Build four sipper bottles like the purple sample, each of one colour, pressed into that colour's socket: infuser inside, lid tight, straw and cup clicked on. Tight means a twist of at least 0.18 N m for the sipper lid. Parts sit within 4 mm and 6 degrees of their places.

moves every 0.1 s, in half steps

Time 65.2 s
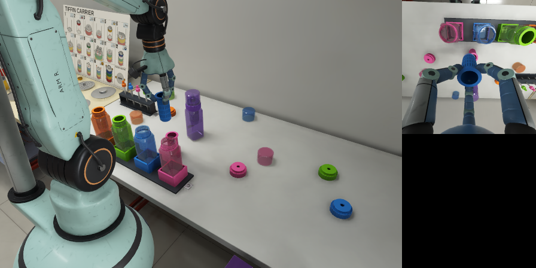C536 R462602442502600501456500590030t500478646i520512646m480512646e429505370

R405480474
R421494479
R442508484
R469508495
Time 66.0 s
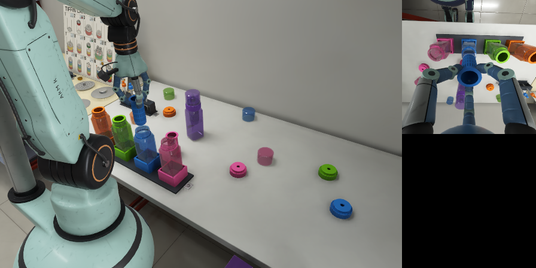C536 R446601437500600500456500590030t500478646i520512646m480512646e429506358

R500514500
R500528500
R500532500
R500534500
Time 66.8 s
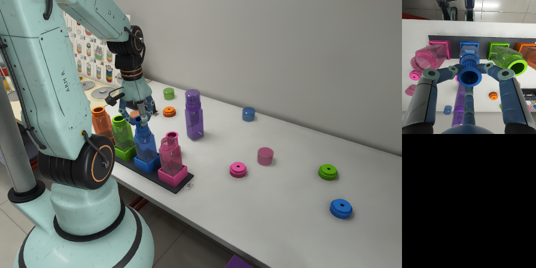C536 R446621438500600500456500590030t500478646i520512646m479512646e431505369

R500534498
R500516500
R500506500
hold
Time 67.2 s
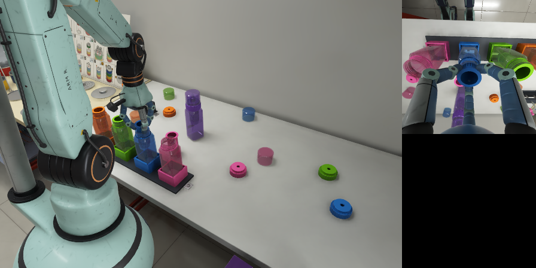C536 R446624437499600500456499590030t500478646i520512645m479512646e432505372

hold
R500508500t500506497i492496497m508496497
R500510500t500501500i499500500m501500500
R500512498t500498500i502501500m498501500
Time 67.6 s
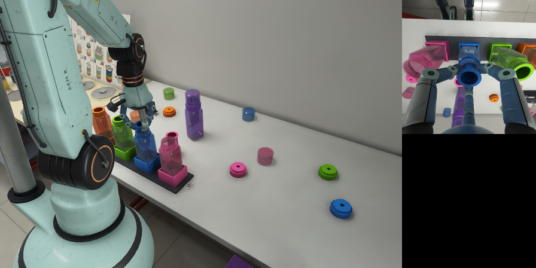C536 R446624438499600501456499590032t500477646i520512645m478513646e432505372

R500506500t500496500i504502501m496502500
R504486502t500488501i510506502m491505500
R511464507500498498500t500481500i518510502m486508500
R531452523500494498500t500486500i514508501m490506500
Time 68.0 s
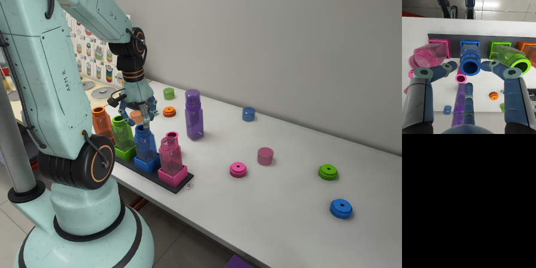C536 R448619439500600500455500589059t500462646i532518646m468518647e432505370

R553456540500488500500t500494500i506504500m495503500
R566470549500486500500
R570482552500484500500i499499500
R559510544500484498500
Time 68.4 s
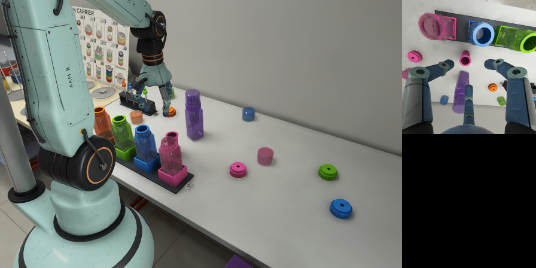C536 R462614449499600500445500584065t500460647i535520646m465520647e434506378

R544540531500486498500
R524568515500492498500
R509584507
R502578500
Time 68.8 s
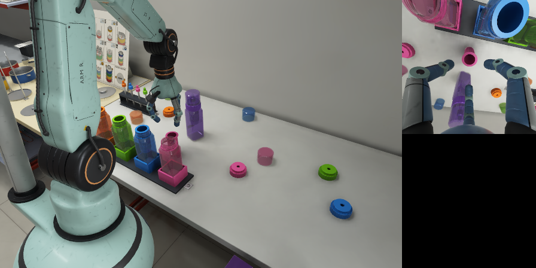C536 R466629453500600499441500581064t500460647i535520646m465520647e440508391

R500562498
R500534498
R500510500
hold
R498500500
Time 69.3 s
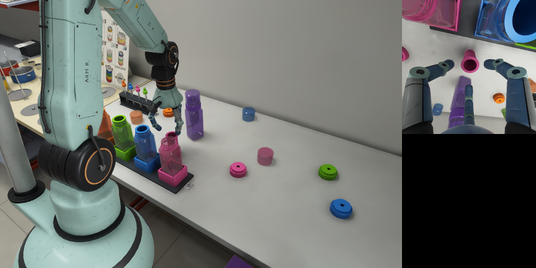C536 R467635453500600500441500581064t500460647i535520646m465520647e442510397

R498504500
R498524500
R498546500
R500552500
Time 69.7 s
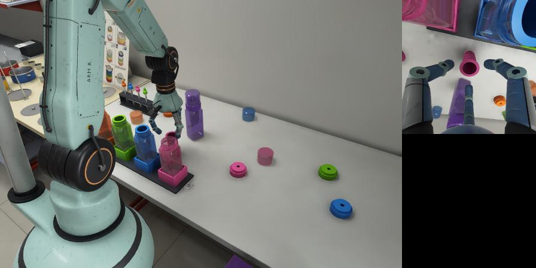C536 R466641453500600500441500581064t500460647i535520646m465520647e444512400

R500546500
R500526500
R500508500
hold
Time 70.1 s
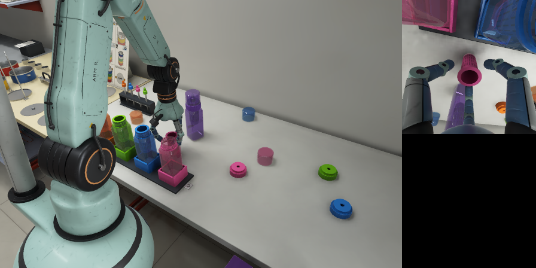C536 R466647453500600500441500581064t500460647i535520646m465520647e446514405

hold
Rt500512500i490495500m510494500
hold
Rt500512500i490495500m510494500
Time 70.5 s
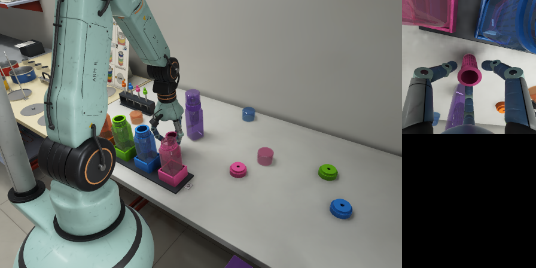C536 R466647453500600500441500581049t500469647i529517646m472516647e446514405

Rt500511500i490494500m511494500
Rt500505500i491495500m504498500
Rt500505500i496498500m505497500
Rt500503498i497498498m504498498
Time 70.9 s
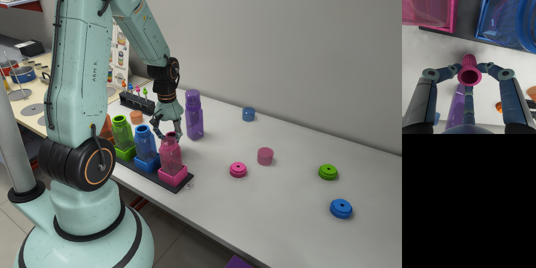C536 R466647453500600500441500581034t500476647i522513647m478513647e446514405

Rt500508497i492495496m511494496
Rt500510496i488493495m513493494
Ri488493495
R500484500m513493494
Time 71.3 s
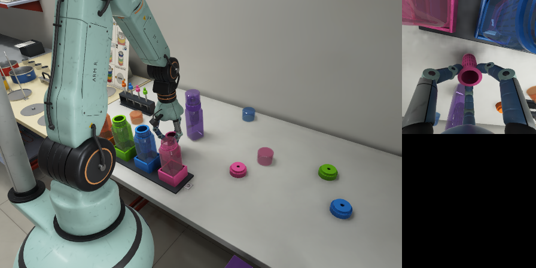C536 R466647453500600500441500581031t500478646i521513646m479512647e446514405

R500456500
R500428500t500510496i488492494m513492494
R500410500i487492494
R500402498t500511495i486491493m515491492
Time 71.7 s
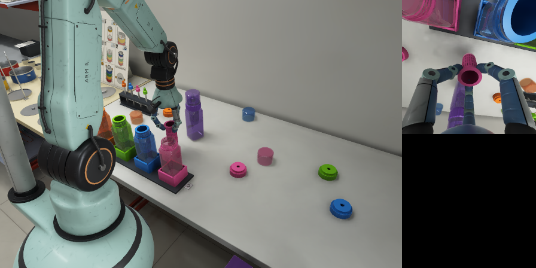C536 R466633453500600500441500581031t500478646i521512646m479512647e441509394

R500400496t500513494i484491492m517491491
R500404484m517491492
R500408468t500512495m516491492
R502418447
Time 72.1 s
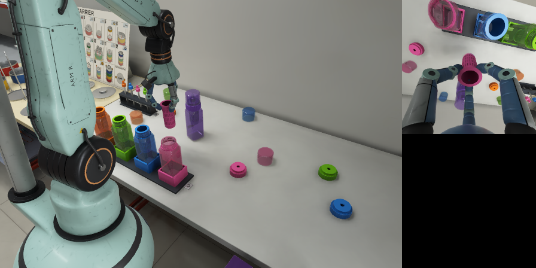C536 R466611449501600500441500581030t500478646i521512646m480512646e434506379

R504434429
R507454415
R508468407
R505488415
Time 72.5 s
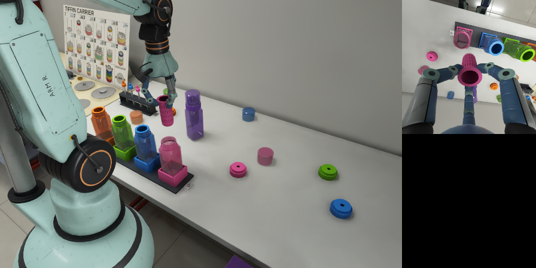C536 R468600431500600501441500581030t500478646i521512646m480512646e422506363

R503508435
R503516459498500500500
R502510484
hold
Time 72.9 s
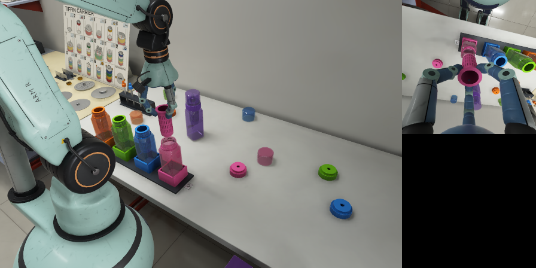C536 R469601421500600500441500581030t500478646i521512646m480512646e416507359

hold
R502516500500500502500
R504530498
R502534498
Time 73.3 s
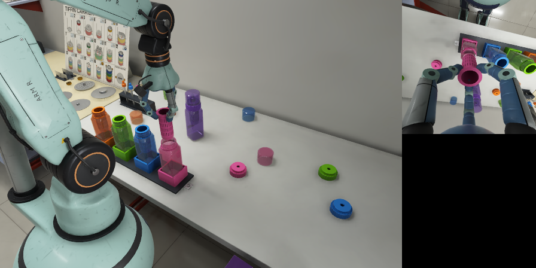C536 R469605421499600500441499581030t500478646i521512646m480512646e417506361

R500536500
R500552500
R500566500
R500566500
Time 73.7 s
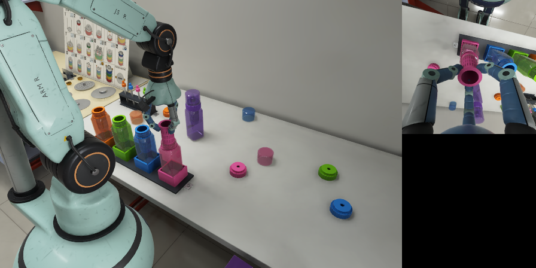C536 R469616421499600500441499581030t500478646i521512646m480512646e422505366

R500558500
R500536500
R500516500
R500506498
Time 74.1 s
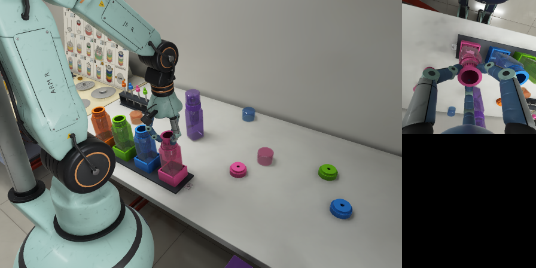C536 R469624421499600500441499581030t500478646i521512646m480511646e426505371

R500506498
hold
hold
R500510498t500506498i492495497m508496497
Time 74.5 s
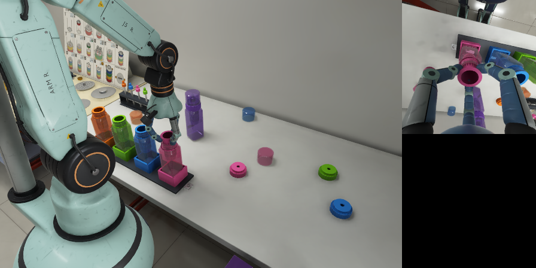C536 R469624421499600501441499581030t500478646i521512646m480511646e426505370

R500514498t500500501i499500500m501500500
Rt500498500i502501501m498501501
R500508498t500496499i504502501m496502501
R498482500t500489499i510506501m490506501
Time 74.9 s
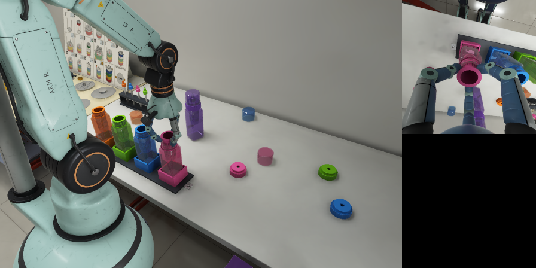C536 R469624421499600501441499581036t500474646i523513645m478512645e426505371

R495452509500498500500t500476499i523513501m477513501
R485436532500488500500t500481500i518510500m482511500
R474440555500478500500t500489500i510506500m490506500
R468466578500472500500i502501500
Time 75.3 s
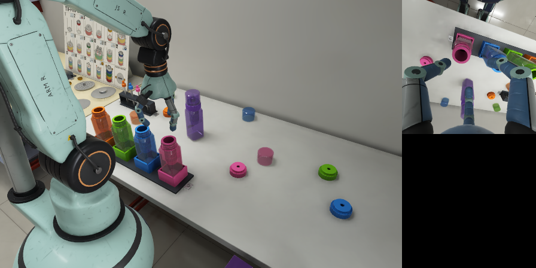C536 R465612430500600501432499574077t500454646i541524646m460523646e424505365

R468490592500472500500
R471506598500472502500
R471516600500472502500
R475522599502472502500
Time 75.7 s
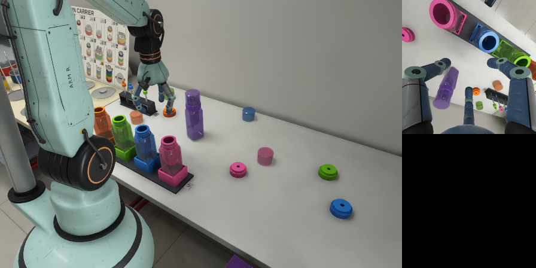C536 R458613451500600500418500558077t500453646i540523646m460523646e433506378

R479526599502472500500
R483530601502472500500
R485532600502472502500
R489534600502474502500
